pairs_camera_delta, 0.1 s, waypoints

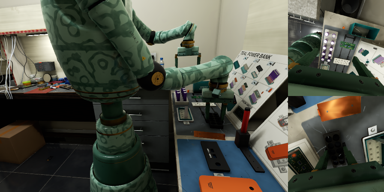R 301 89 642, 6 94 33, -96 -3 26, 46. L 254 -163 886, 7 94 33, 99 -1 -16, 110. Base. Camera 338, -6 -94 -33

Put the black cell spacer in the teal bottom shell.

R: position x=-2 y=-42 z=-14 rotation rx=+0.0 ry=+0.5 rz=-0.1 grip=-9 | L: position x=+1 y=-1 z=+0 rotation rx=+0.1 ry=-0.4 rz=-0.5 | base forward=-1 left=+0 turn_left=+0.0
